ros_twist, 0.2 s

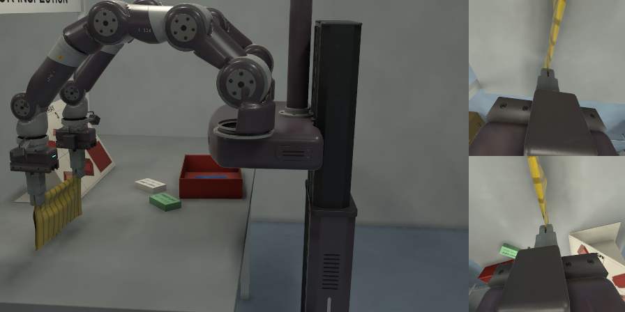R 523 -69 138, 0 0 -100, 100 -10 0, 2. L 544 152 139, 0 0 -100, -100 9 0, 2. Base. Camera 7 1346 580, 6 -96 -26, -100 -7 1

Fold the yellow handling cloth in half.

right_twist: {linear: {x: -0.009, y: 0.000, z: -0.036}, angular: {x: 0.00, y: 0.00, z: 0.00}}
right_gripper: {position: 0.004}
left_twist: {linear: {x: -0.010, y: 0.002, z: -0.036}, angular: {x: 0.00, y: 0.00, z: 0.00}}
left_gripper: {position: 0.004}
cmd_vel: {linear: {x: 0.000, y: 0.000}, angular: {z: 0.00}}
